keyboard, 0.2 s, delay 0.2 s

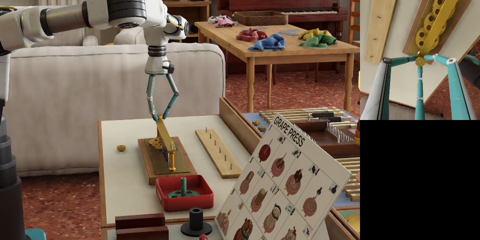R -79 504 1927, 0 100 0, -100 0 -8, 22, tips 0 -16 199, 15 9 200, -15 9 200. Camera 616, 0 26 97, 100 2 0

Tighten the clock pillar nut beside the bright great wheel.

> r1 w1 e23 x15
